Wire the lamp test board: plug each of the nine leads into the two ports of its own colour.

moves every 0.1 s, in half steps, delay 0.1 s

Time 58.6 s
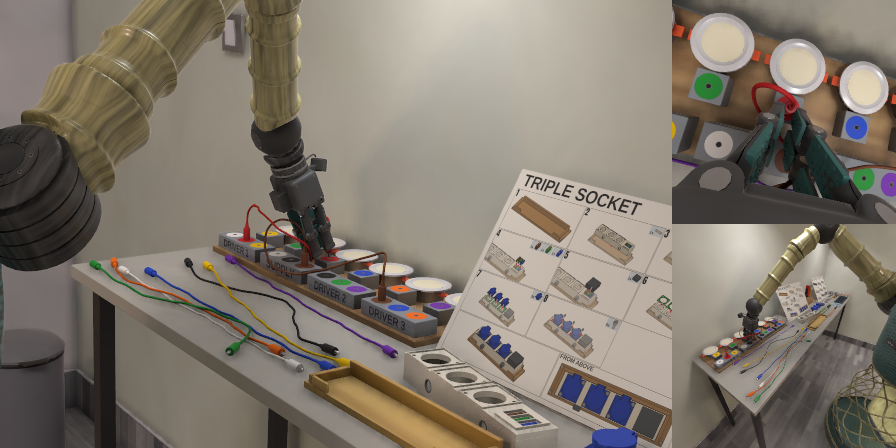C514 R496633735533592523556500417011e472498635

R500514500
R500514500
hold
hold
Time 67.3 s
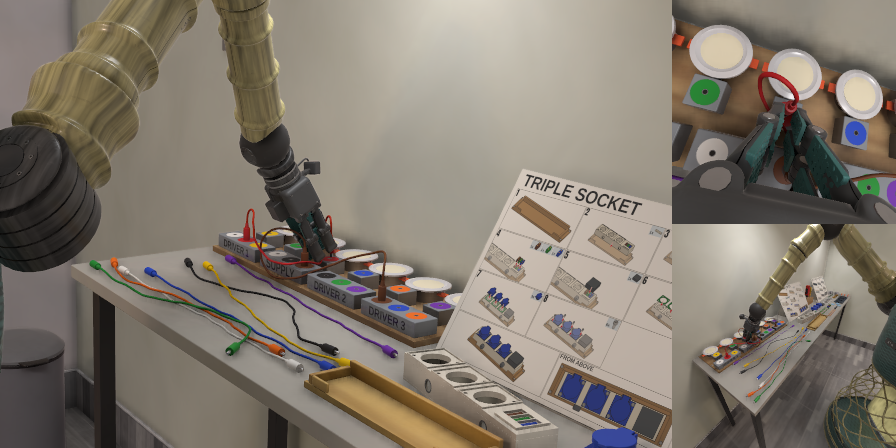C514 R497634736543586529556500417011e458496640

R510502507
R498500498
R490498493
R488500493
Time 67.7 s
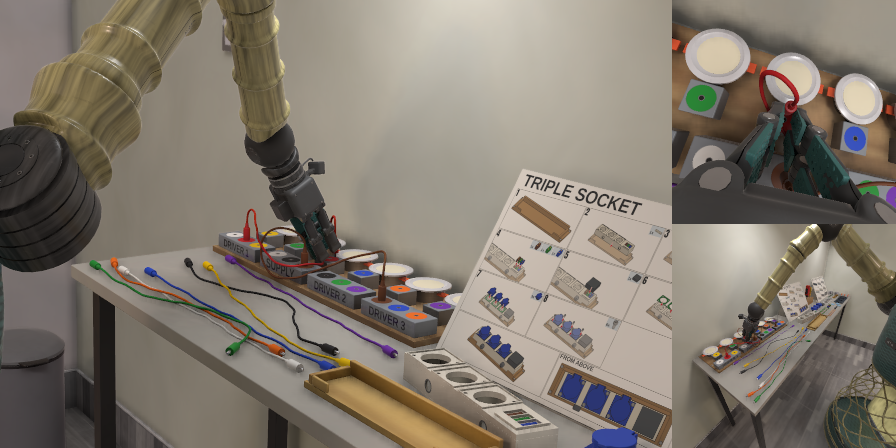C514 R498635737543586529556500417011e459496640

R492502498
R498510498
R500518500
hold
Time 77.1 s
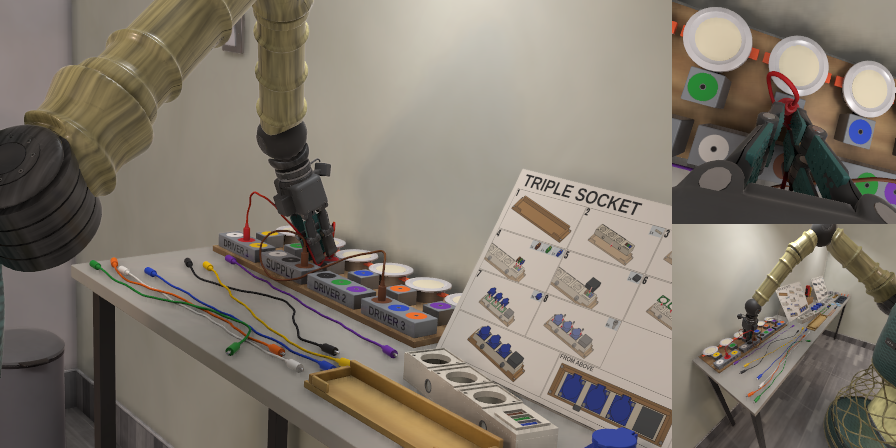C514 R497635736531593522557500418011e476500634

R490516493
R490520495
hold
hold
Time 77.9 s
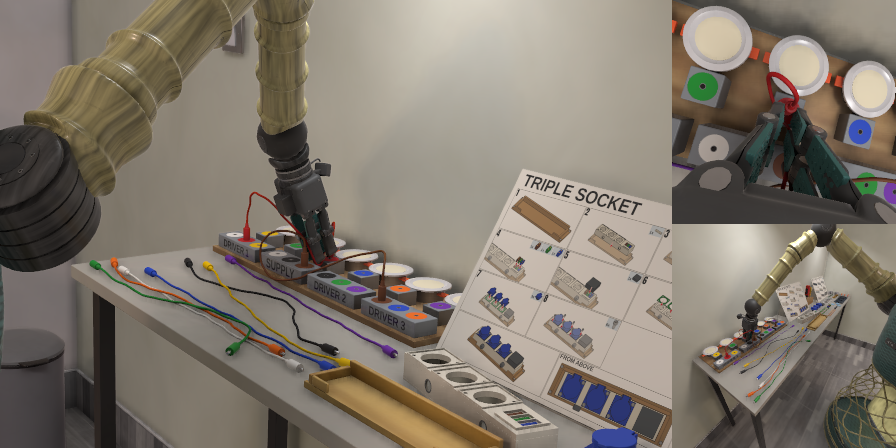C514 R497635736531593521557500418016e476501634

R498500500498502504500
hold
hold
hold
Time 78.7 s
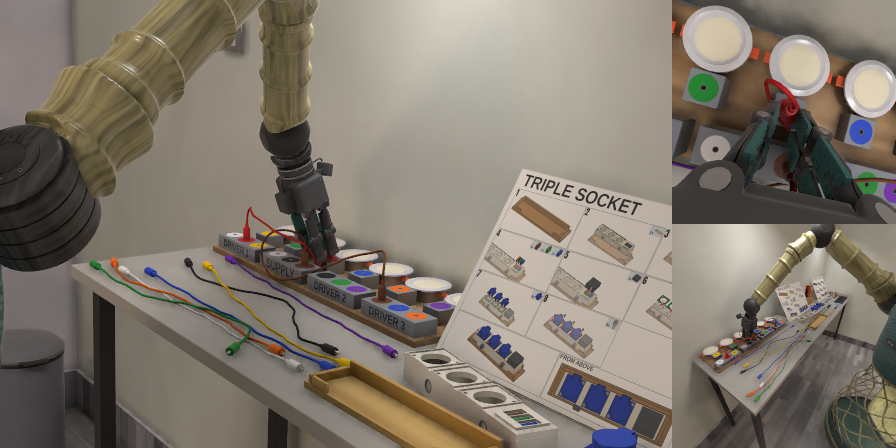C514 R497635736528594519557500418021e478502634

R508474504483500525500
R508474504485500523500
R502484502491500516500
R498492502
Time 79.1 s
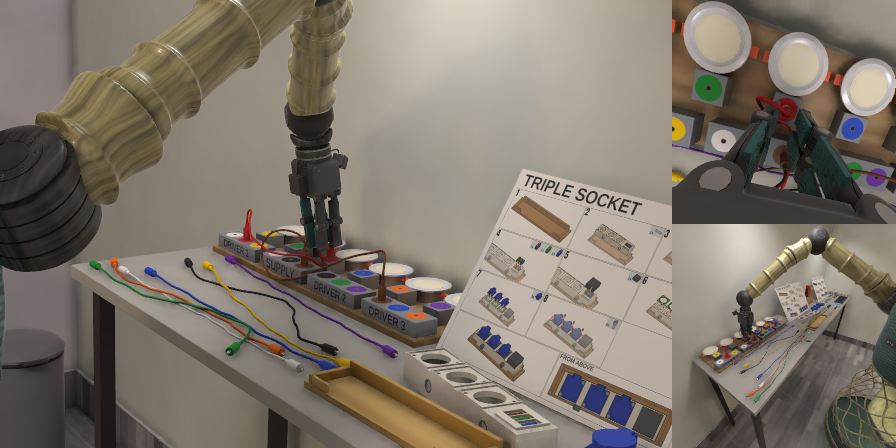C514 R499630737513599508557500418022e490508630

hold
R500500500500500500478
hold
hold
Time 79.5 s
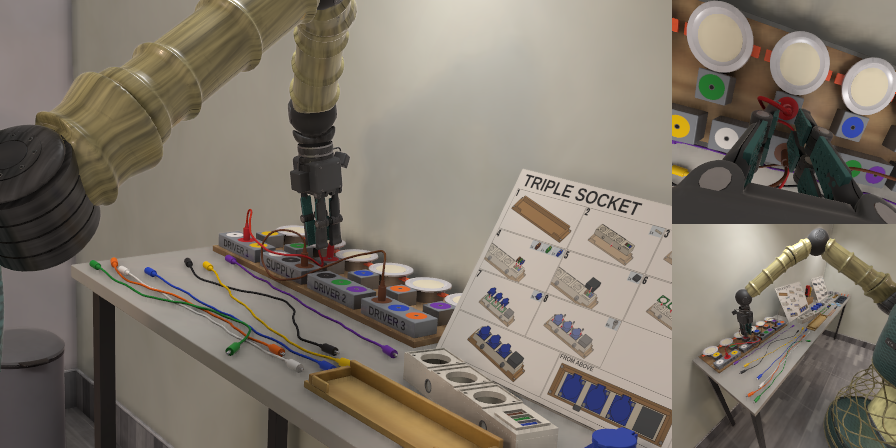C514 R498629737511599508557500418015e492510629

hold
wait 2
R498504498
R496510498
R496518498e502510504
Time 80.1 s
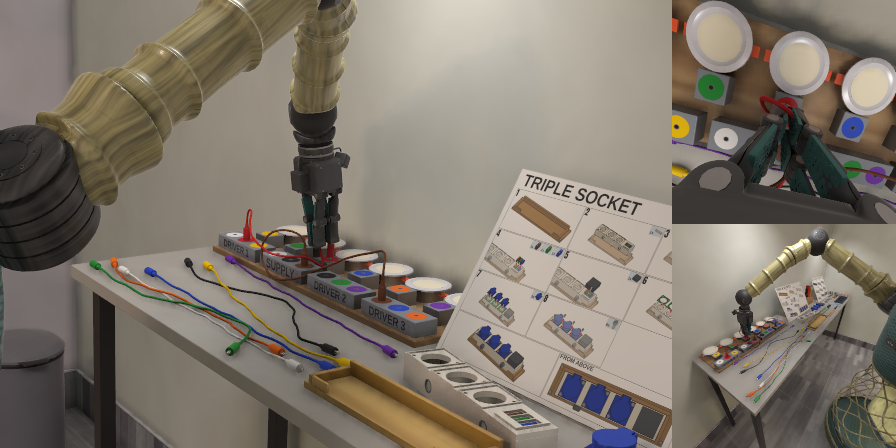C514 R499630737511599508557500418005e492510629

R496526498e504514506
R498530498e506518508
R498532498498500502500e506518508
hold
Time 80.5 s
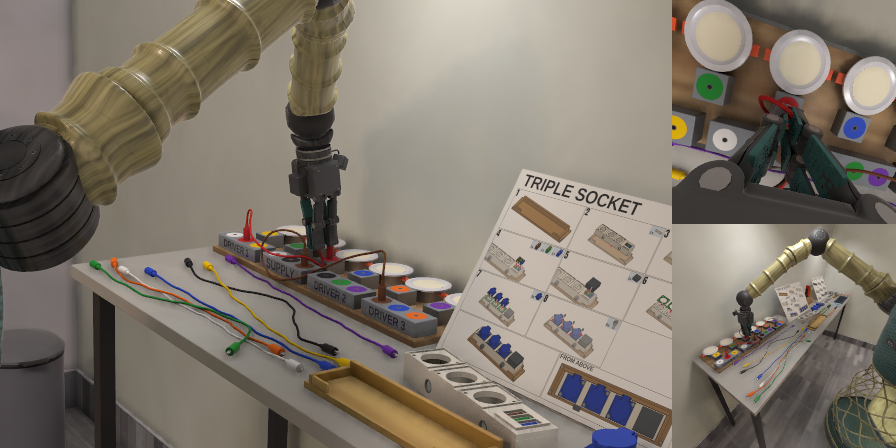C514 R498631737513599509557500418005e492510630

R500532500
R500532500
hold
R500530500
R500514500
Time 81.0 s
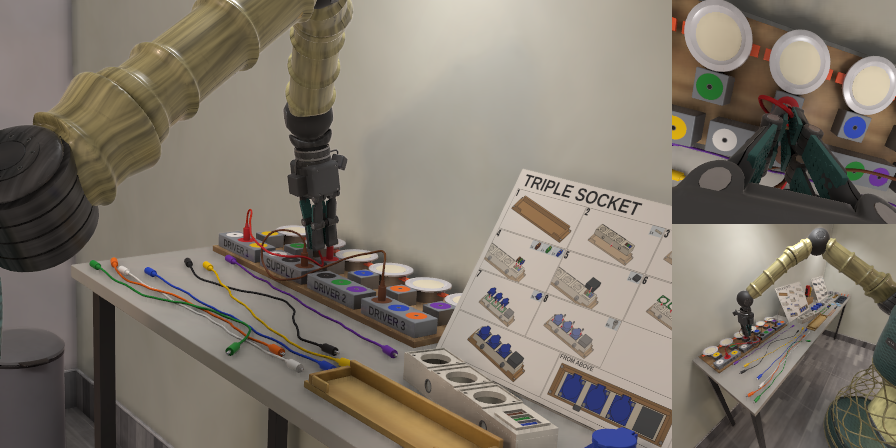C514 R498631736514599510557500418005e491510630

R500498500
R500494500
hold
hold
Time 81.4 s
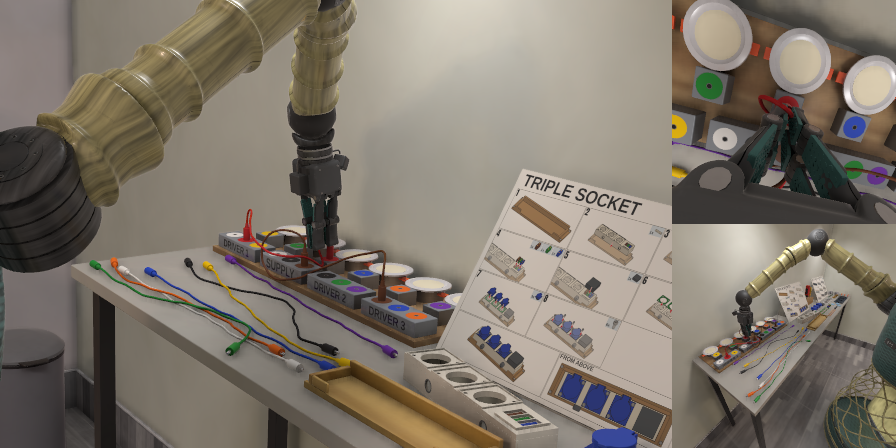C514 R498631737511599508557500418005e492510629

hold
R498494500
R498492500
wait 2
R498492500502500498522
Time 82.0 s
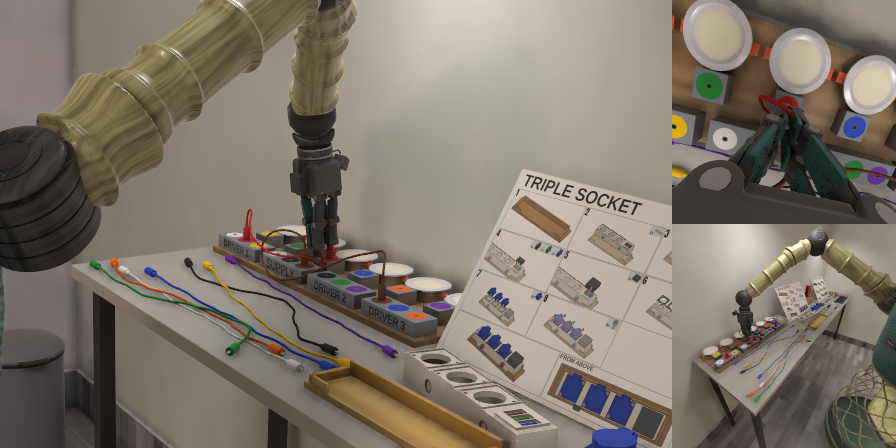C514 R498630737511599507557500418005e492510629

hold
hold
R498502498
R500498498
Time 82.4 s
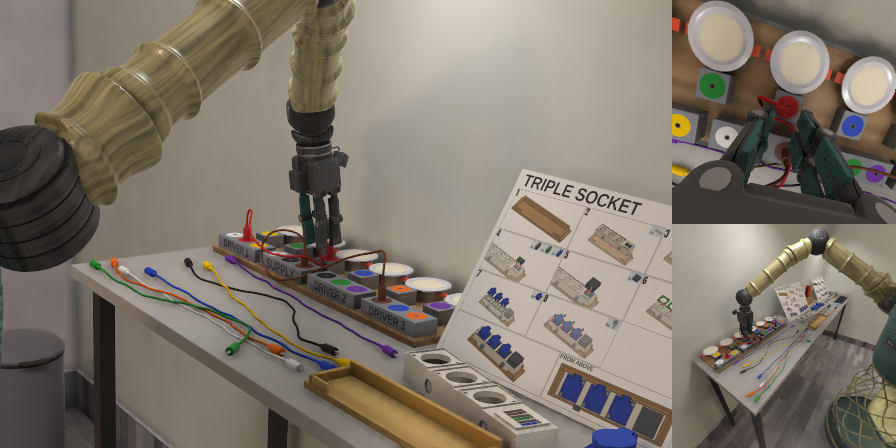C514 R498629737512599508557500418028e492509629

R498488498
R496474498
R494460498e503486486
R494444498496498500500
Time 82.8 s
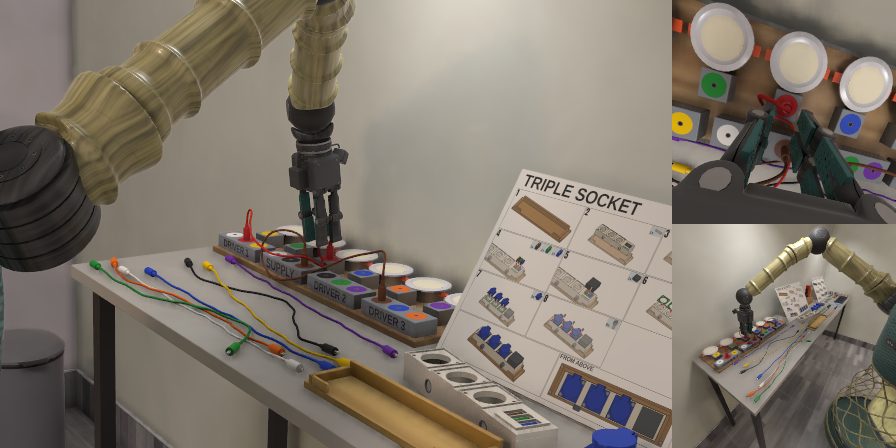C514 R498627736512599508557500418028e491508628

R496428496492492498500
R494410496486484495500
R492400496480478495500e482474495
R494396494476476495500e482480499
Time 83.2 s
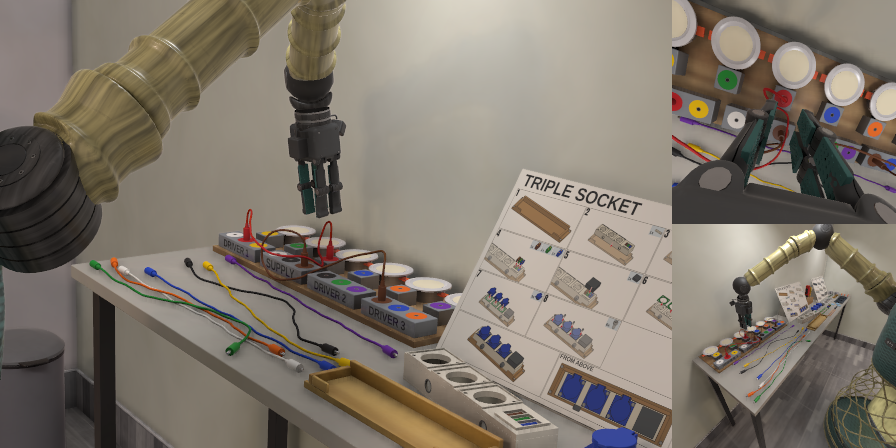C514 R497612735513599504562495422028e490502625

R501396490474476497500e478480501
R502412468472474498500e484478491
R504438434472474498500e500470472
R507464408474476498500e513468457
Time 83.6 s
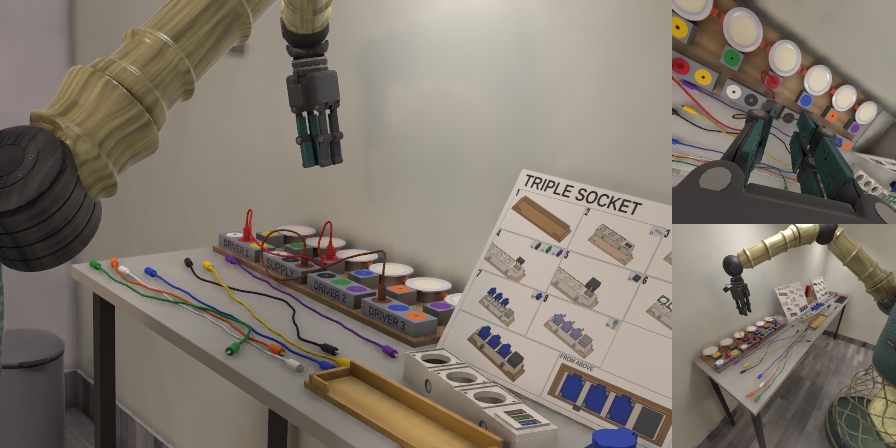C514 R497590732517598489575480437028e486497623

R512482399472476500500e519472451
R512498397472476502500e521478455
R510506398470476502500e521482457
R510508398470478502500e520486461
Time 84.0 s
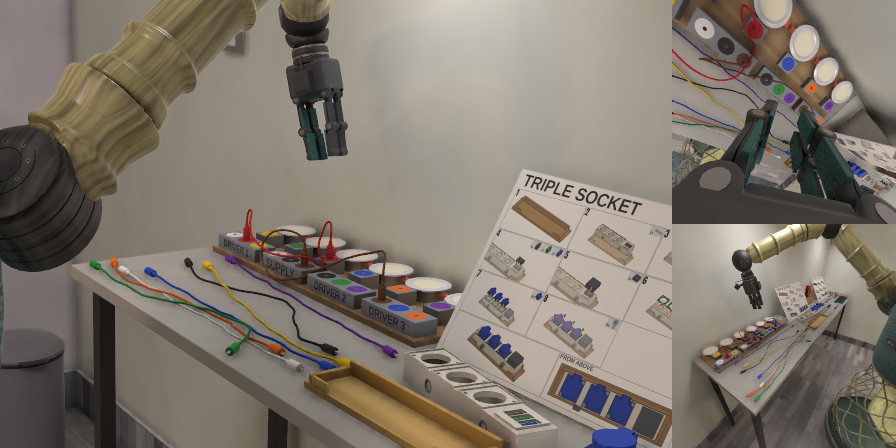C514 R499585711520594474585470457028e490490613

R510510398470478504500e520490461
R512512401470478506500e520492463
R510516398470478506500e520494465
R510518400470480506500e522496467
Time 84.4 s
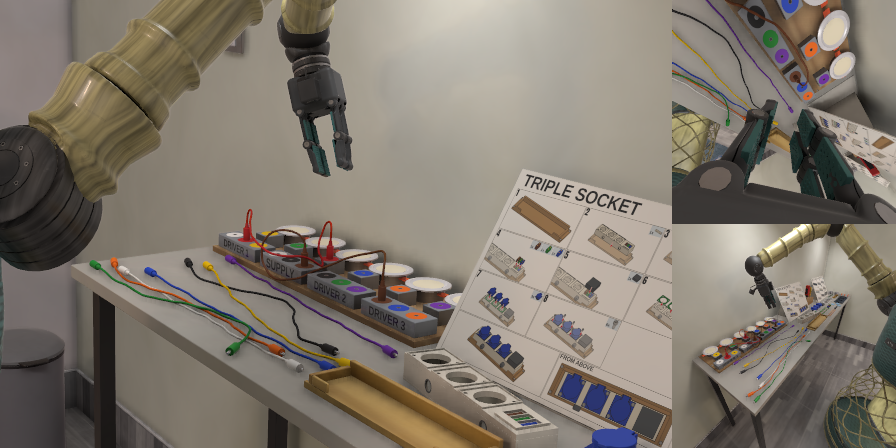C514 R501587690524588459591465479028e494487604

R510520402470480506500e522500471
R510522404470480506500e520502473
R510524404468480506500e519504475
R510528404467482508500e519506479
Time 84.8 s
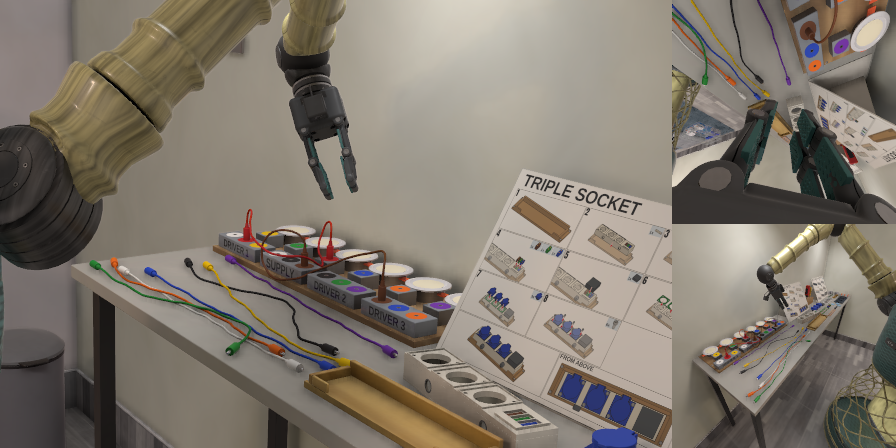C514 R503591669528579445594467501028e499487596

R509534406467482508500e521510483
R509540410469482508500e521514491
R509548414469482508500e514514501
R506556422467482510500e486502529
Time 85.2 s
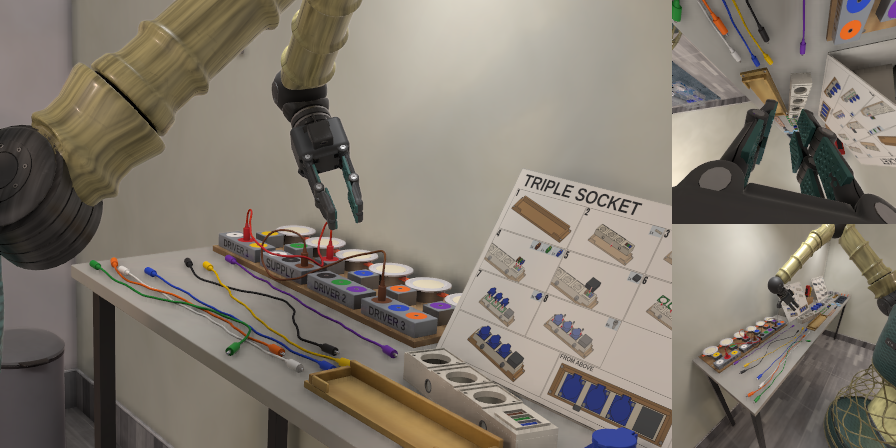C514 R506598649533566433594475521028e503488592

R506568432467482510500e481512547
R503578454469484508500e496538562
R503592476469484508500e505566578
R510602495471484508500e507580589
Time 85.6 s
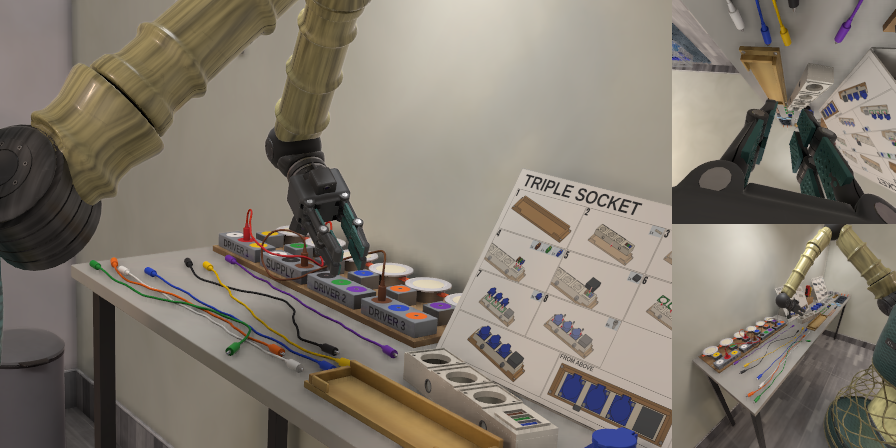C514 R507612635538552423592488538028e502492601

R516602509480488507500e505584582
R529584520488494503500e509572561
R547558525e512556535
R556532529e513536515
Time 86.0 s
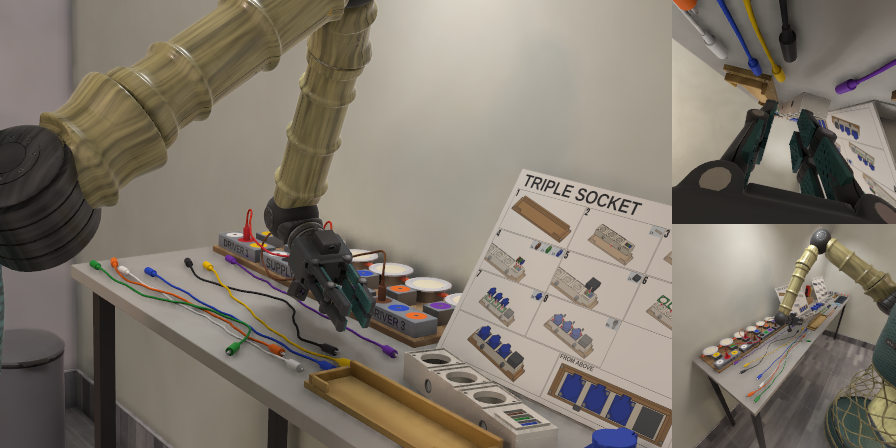C514 R511633636543540419589499546028e503510618

R553512527
R539502520502498500500
R525498513
R514498507
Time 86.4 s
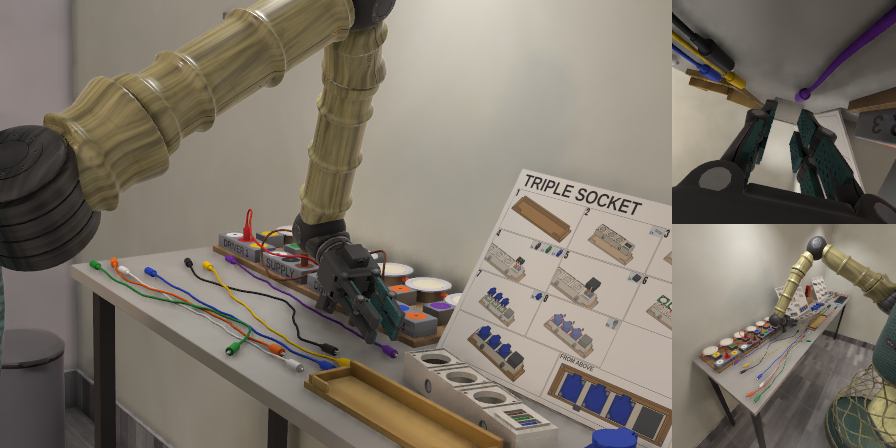C514 R522638641543540419589500546028e505515620

R506498502
hold
hold
hold
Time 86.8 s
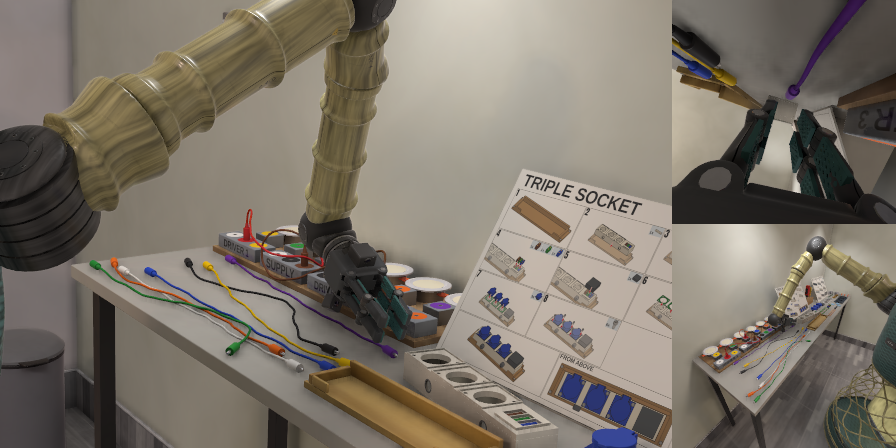C514 R524638642543541419588500547028e505516620

hold
hold
R500502502
hold
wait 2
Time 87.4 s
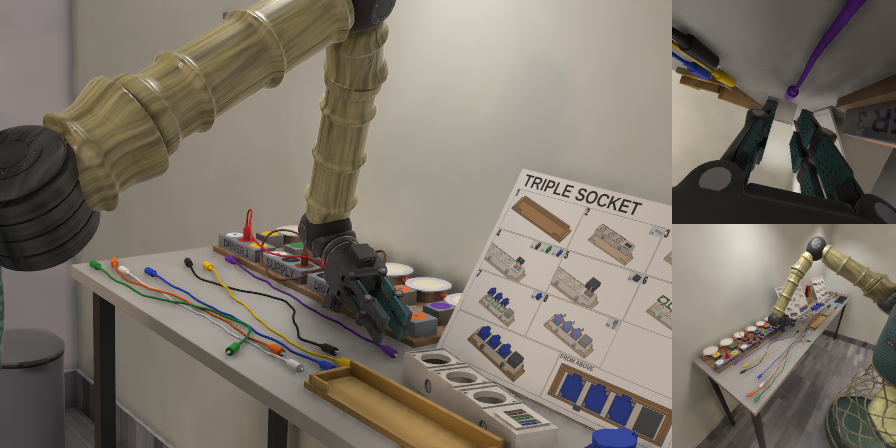C514 R524638643543541419588500547028e505516621

R496504498500500500490
R494512498
R496518500
R500520500e506516504
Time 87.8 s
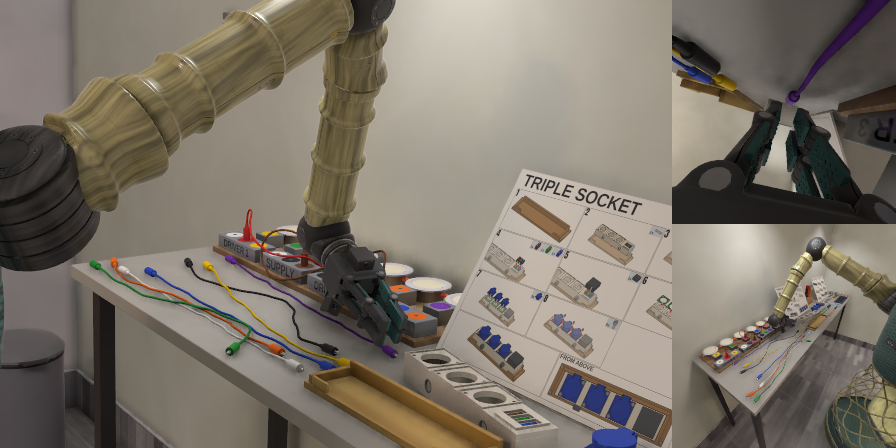C514 R524640642543541419588500547018e505517621

R500516500
R500510500
R498504500
hold
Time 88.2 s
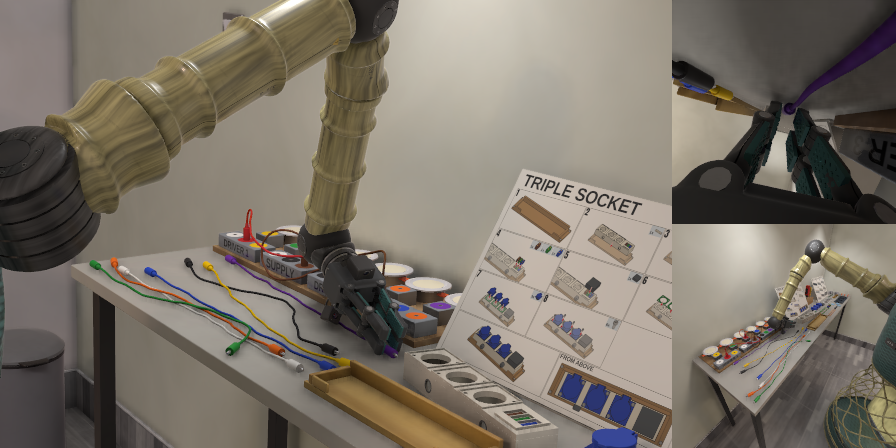C514 R524643643543540419588500547018e506519623

hold
R500500500500500500482
hold
hold
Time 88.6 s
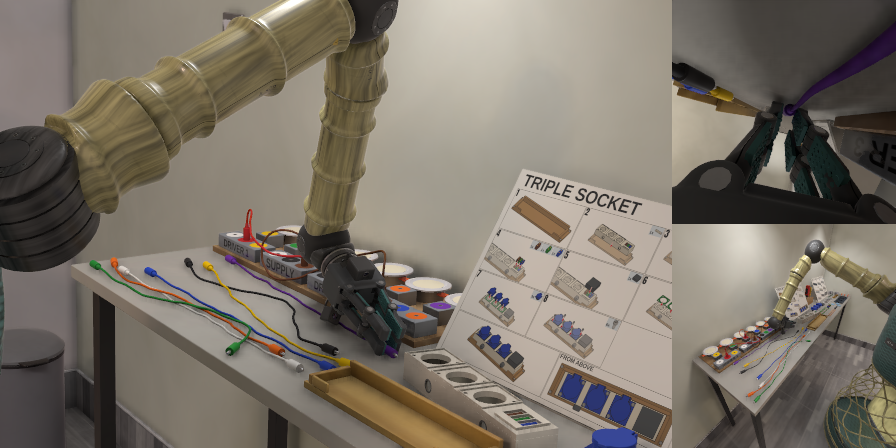C514 R524643642543540419588500547012e506520623

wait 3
R498496500
R498490500502502500500
R500480500506506498500
R502472498512510497500
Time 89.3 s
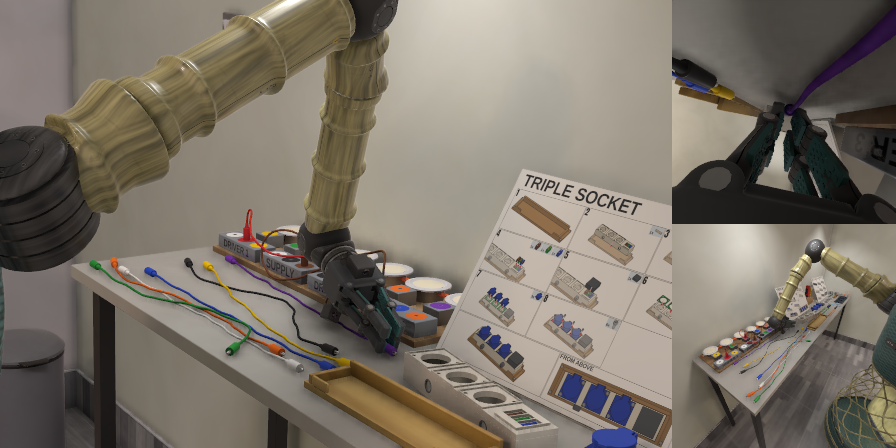C514 R524642642542541419589499546011e506519622

R500464498522514495500e517462451
R500456502528518494500e520456437
R497450510531522492500e516454437
R495450518531522492500e511456441
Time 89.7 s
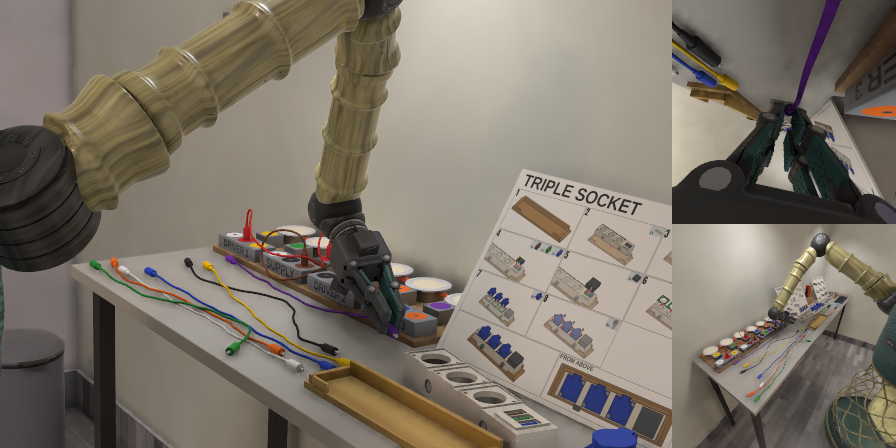C514 R524634643535554423593488534011e509511613

R493454526530522494500
R492462530530522494500
R492470536531520492500
R490478539531520492500
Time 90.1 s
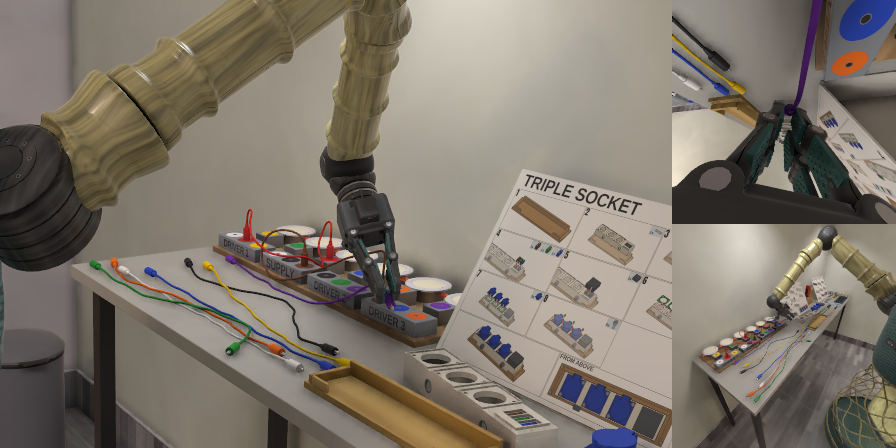C514 R523625649526569432596477515011e510503601

R487482543531522492500e506486472
R488486541531522492500e508490472
R488488541533520492500
R488490541533520492500
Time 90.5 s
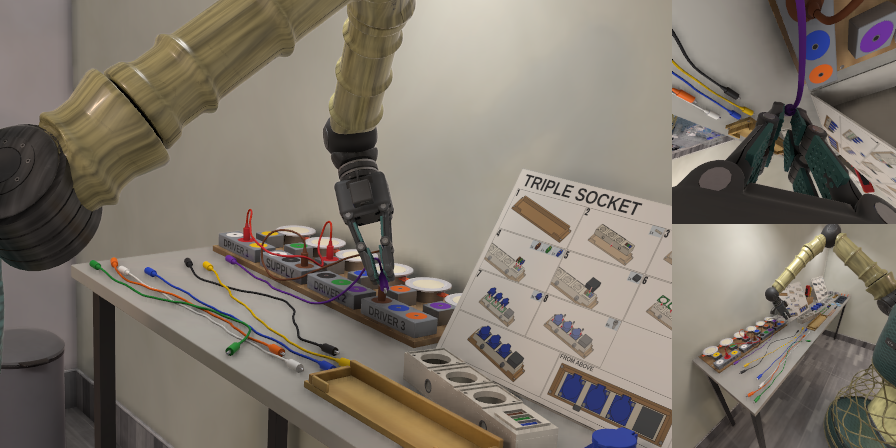C514 R520621658521581446595470493011e511499596

R486492541530520494500
R486494541530522494500
R486496541533522492500e501490480
R486496541533520492500e501490480
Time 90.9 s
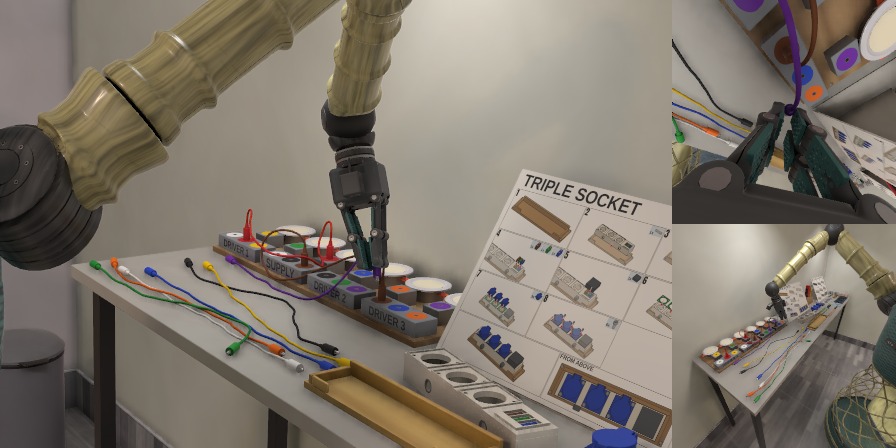C514 R517620667519591463591469471011e510496592

R485496543533520492500e497488486
R485498543533520492500e495488490
R483500543531520492500
R484502541531520492500
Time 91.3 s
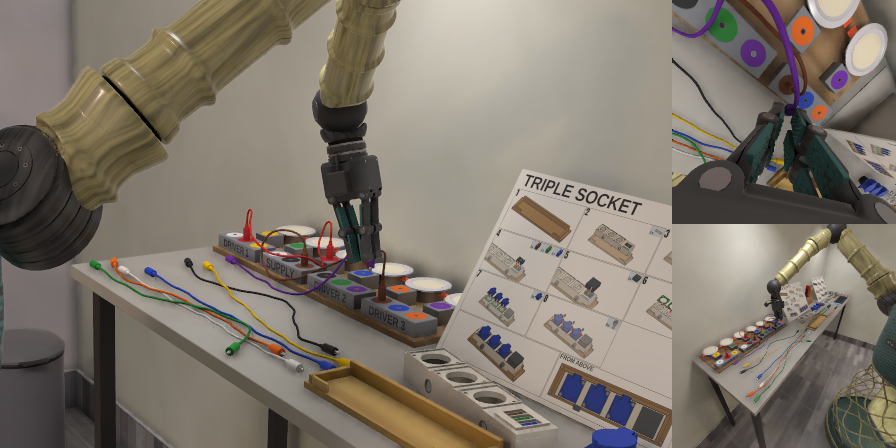C514 R514619676520596482583473451011e510494589

R483504543532522494500
R484506541532522494500
R486514539533520492500e477484515
R486522537533520492500e473484522
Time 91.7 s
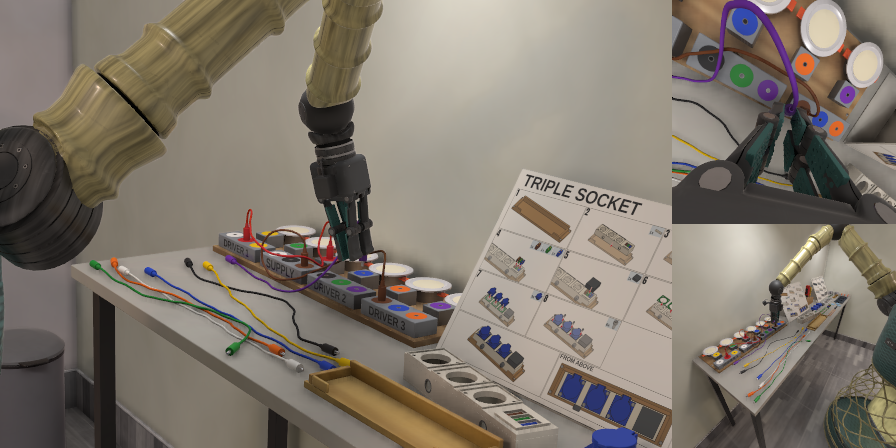C514 R511621685524597501572483432011e506490590

R487532525531520492500e464482530
R491538514531520492500e454478537
R494536504526516494500e456480536
R496528498518512495500e464486530
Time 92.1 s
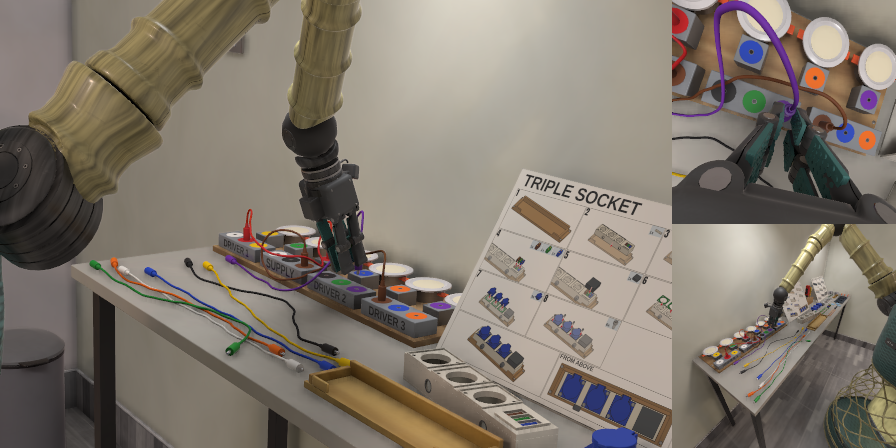C514 R509628690531593519560496420011e498486597

R498520496508506496500e481496521
R498512498
R500504500
R500500500
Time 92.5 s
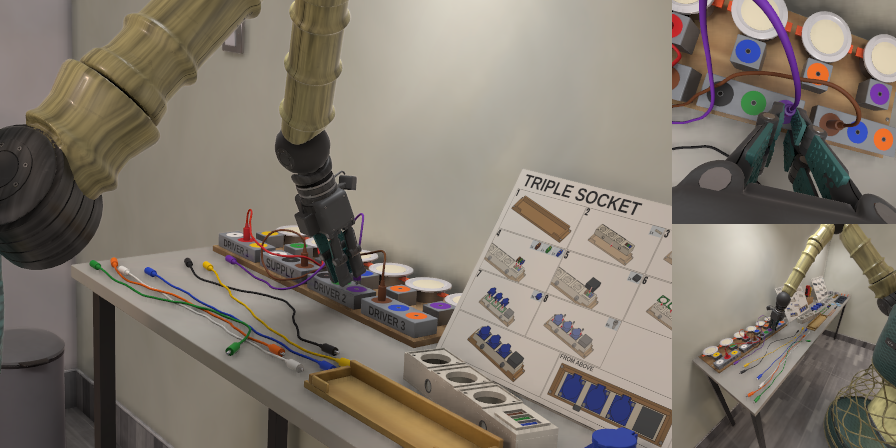C514 R508632690533591523557500418011e493485602

hold
hold
R500504500
R500508500
R498512500
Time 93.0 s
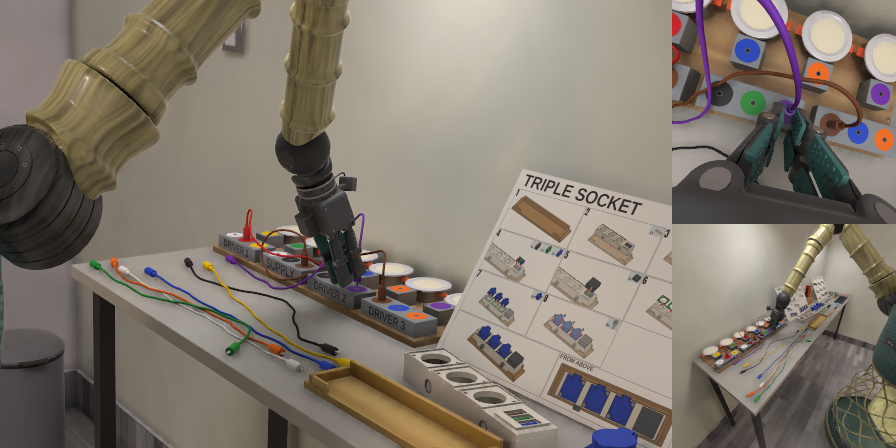C514 R508632690533591523557500418011e493485602

R498514500
R500516498
R500518498
R500522498
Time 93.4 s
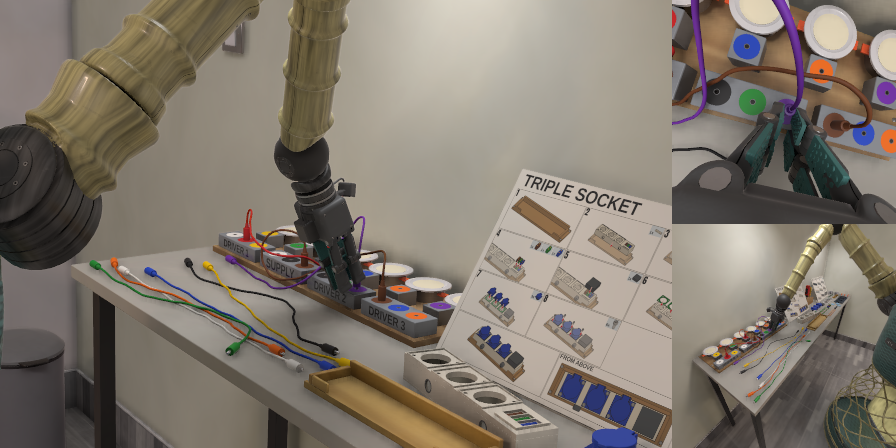C514 R508635690534591523557500418011e493486604

R500524498500500502500
R500520498
hold
hold
